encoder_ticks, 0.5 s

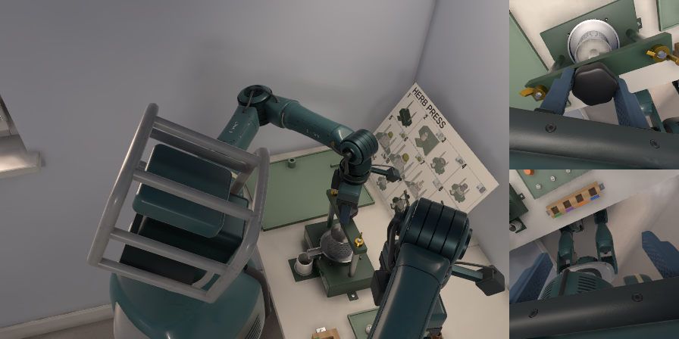R joints 157 31 -112 94 -34 103 -121, 326 -132 512, 0 0 -100, 0 -100 0, 110. L joints 84 70 -74 121 -86 99 -152, 377 297 221, 0 -1 -100, -38 -92 0, 48. Torso joints 410. Base. Camera 121 -436 1151, 3 69 -73, 100 -6 -1
3829,2399,773,3118,1660,3223,666,110,3005,2844,1202,3420,1065,3179,318,48,410,0,0,2048

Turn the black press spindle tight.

3829,2399,773,3118,1660,3223,666,110,3002,2845,1206,3419,1061,3177,244,63,410,0,0,2048
